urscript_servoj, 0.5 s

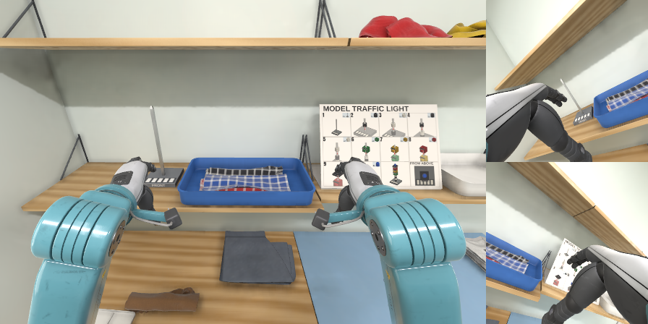R joints 33 7 -16 135 164 95 -151, 505 -203 1317, 63 0 -78, 74 -29 60, 96, tips 15 -12 123, 21 105 124, 4 107 125. L joints 35 8 -20 134 164 96 -147, 505 193 1317, 63 0 -78, -74 -30 -60, 96, tips 15 12 123, 22 -106 124, 4 -107 125. Torso joints 491. Base. Head 0 26. Camera 115 0 1579, 90 0 -43, 0 -100 0
servoj([0.5822, 0.1173, -0.2843, 2.3543, 2.8599, 1.6533, -2.6274]) # right
rq_move(0) # right
set_thumb([0.015, -0.012, 0.123]) # right
set_index([0.021, 0.105, 0.124]) # right
set_middle([0.004, 0.107, 0.125]) # right
servoj([0.6105, 0.1482, -0.3453, 2.3440, 2.8542, 1.6814, -2.5608]) # left
rq_move(0) # left
set_thumb([0.015, 0.012, 0.123]) # left
set_index([0.022, -0.106, 0.124]) # left
set_middle([0.004, -0.107, 0.125]) # left
set_torso([0.491])
set_base([0.000, 0.000, 0.0000])
set_head([0.0006, 0.4487])

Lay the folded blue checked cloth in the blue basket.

servoj([0.5832, 0.1173, -0.2832, 2.3430, 2.8618, 1.6451, -2.6255]) # right
set_index([0.021, 0.106, 0.124]) # right
set_middle([0.004, 0.106, 0.125]) # right
servoj([0.6113, 0.1483, -0.3441, 2.3326, 2.8563, 1.6729, -2.5589]) # left
set_base([-0.117, 0.000, 0.0000])
